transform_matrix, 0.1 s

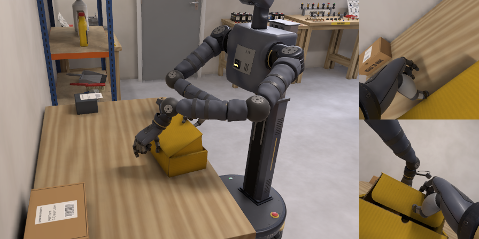R 471 85 138, 85 12 -51, 52 -6 85, 20, tips 15 23 124, 16 71 125, 6 44 70, -10 40 62, -21 40 56. L 665 100 68, -13 -5 -99, -96 25 11, 45, tips 15 -6 124, 15 -88 125, 6 -44 74, -10 -40 66, -22 -39 60. Base. Camera 1164 1114 778, -48 -76 -45, -85 52 4
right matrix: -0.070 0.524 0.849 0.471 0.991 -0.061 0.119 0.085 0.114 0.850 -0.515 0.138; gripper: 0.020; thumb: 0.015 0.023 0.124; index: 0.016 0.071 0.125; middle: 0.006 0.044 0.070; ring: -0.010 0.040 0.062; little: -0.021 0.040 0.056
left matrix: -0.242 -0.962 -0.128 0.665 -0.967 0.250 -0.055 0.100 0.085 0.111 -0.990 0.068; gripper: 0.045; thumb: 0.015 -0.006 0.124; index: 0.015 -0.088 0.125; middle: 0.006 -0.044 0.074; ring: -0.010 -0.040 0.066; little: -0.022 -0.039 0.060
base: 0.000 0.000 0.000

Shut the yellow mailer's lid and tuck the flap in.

right matrix: -0.070 0.521 0.851 0.467 0.992 -0.056 0.117 0.085 0.109 0.852 -0.513 0.124; gripper: 0.005; thumb: 0.015 0.026 0.124; index: 0.016 0.065 0.125; ring: -0.010 0.041 0.062; little: -0.021 0.040 0.057
left matrix: -0.241 -0.962 -0.127 0.665 -0.967 0.249 -0.055 0.100 0.084 0.109 -0.990 0.067; gripper: 0.046; thumb: 0.016 -0.004 0.124; index: 0.015 -0.089 0.125; little: -0.021 -0.039 0.059
